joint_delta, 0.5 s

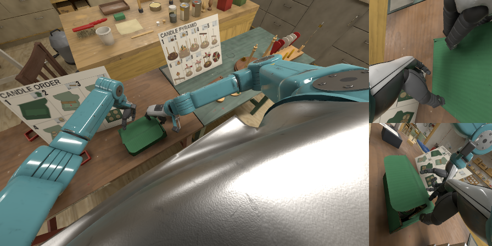R joints 51 46 -90 115 10 -41 57, 401 -84 111, 16 13 -98, 75 63 21, 29, tips 15 17 124, 15 77 125, 6 44 75. L joints 55 -3 -62 53 37 -85 3, 475 29 93, -33 47 -82, -64 53 56, 51, tips 15 -2 124, 15 -91 125, 6 -44 75. Torso joints 462. Base. Camera 80 -36 649, 38 -26 -89, -56 -83 0

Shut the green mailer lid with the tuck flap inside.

R633532442572630495362499t500500500i500499500m499500500 L506520451515541530473499t500499500i500500500m500500500
